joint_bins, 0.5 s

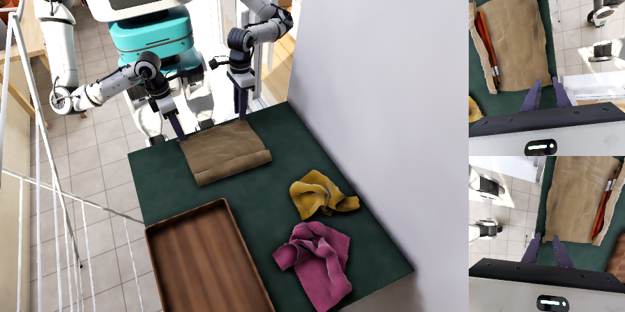R joints 40 17 -57 114 39 -106 -24, 400 -32 43, 19 11 -98, 98 4 19, 33. L joints 29 42 -40 124 50 -101 -36, 396 191 44, 17 -9 -98, -99 0 -17, 31. Torso joints 376. Base. Camera 1050 -75 784, -54 19 -82, 38 92 -3

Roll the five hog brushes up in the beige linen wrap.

128 128 128 125 131 129 127 65 129 126 126 123 130 125 127 61 128 128 128 128
